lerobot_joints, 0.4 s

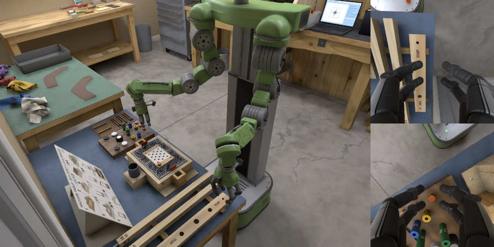R joints 34 -23 67 56 49 -133 -45, 374 -400 740, -9 6 -99, 50 86 0, 28, tips 19 -22 147, 18 22 147, -18 22 147, -18 -22 146. L joints 18 -14 70 54 55 -142 -53, 479 330 820, 0 0 -100, 0 100 0, 36, tips 18 26 146, 18 -26 146, -18 -25 147, -18 26 147. Torso joints 642. Base. Camera 990 748 1663, -50 -63 -60, -75 66 -6
{"right_j1.pos": 34.5, "right_j2.pos": -23.4, "right_j3.pos": 67.0, "right_j4.pos": 55.6, "right_j5.pos": 48.9, "right_j6.pos": -133.2, "right_j7.pos": -45.1, "right_grip.pos": 22, "right_thumb_x.pos": 18.5, "right_thumb_y.pos": -21.8, "right_thumb_z.pos": 146.6, "right_index_x.pos": 18.4, "right_index_y.pos": 22.0, "right_index_z.pos": 146.6, "right_middle_x.pos": -18.4, "right_middle_y.pos": 22.0, "right_middle_z.pos": 146.6, "right_ring_x.pos": -18.4, "right_ring_y.pos": -22.1, "right_ring_z.pos": 146.4, "left_j1.pos": 18.4, "left_j2.pos": -14.0, "left_j3.pos": 70.3, "left_j4.pos": 53.6, "left_j5.pos": 55.2, "left_j6.pos": -141.6, "left_j7.pos": -53.0, "left_grip.pos": 29, "left_thumb_x.pos": 18.5, "left_thumb_y.pos": 26.0, "left_thumb_z.pos": 146.5, "left_index_x.pos": 18.4, "left_index_y.pos": -25.9, "left_index_z.pos": 146.4, "left_middle_x.pos": -18.4, "left_middle_y.pos": -25.5, "left_middle_z.pos": 147.0, "left_ring_x.pos": -18.4, "left_ring_y.pos": 25.9, "left_ring_z.pos": 146.6, "t1.pos": 642.5, "forward.pos": 0.0, "left.pos": 0.0, "turn_left.pos": 0.0}

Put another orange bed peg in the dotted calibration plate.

{"right_j1.pos": 34.6, "right_j2.pos": -21.3, "right_j3.pos": 62.9, "right_j4.pos": 55.3, "right_j5.pos": 46.2, "right_j6.pos": -129.2, "right_j7.pos": -47.9, "right_grip.pos": 22, "right_thumb_x.pos": 18.5, "right_thumb_y.pos": -21.9, "right_thumb_z.pos": 146.6, "right_index_x.pos": 18.4, "right_index_y.pos": 21.3, "right_index_z.pos": 146.8, "right_middle_x.pos": -18.4, "right_middle_y.pos": 22.8, "right_middle_z.pos": 147.0, "right_ring_x.pos": -18.4, "right_ring_y.pos": -22.8, "right_ring_z.pos": 146.5, "left_j1.pos": 18.4, "left_j2.pos": -14.0, "left_j3.pos": 70.3, "left_j4.pos": 53.5, "left_j5.pos": 55.2, "left_j6.pos": -141.6, "left_j7.pos": -53.0, "left_grip.pos": 28, "left_thumb_x.pos": 18.5, "left_thumb_y.pos": 26.4, "left_thumb_z.pos": 146.4, "left_index_x.pos": 18.4, "left_index_y.pos": -26.0, "left_index_z.pos": 146.4, "left_middle_x.pos": -18.4, "left_middle_y.pos": -25.6, "left_middle_z.pos": 146.9, "left_ring_x.pos": -18.4, "left_ring_y.pos": 26.0, "left_ring_z.pos": 146.6, "t1.pos": 642.4, "forward.pos": 0.0, "left.pos": 0.0, "turn_left.pos": 0.0}
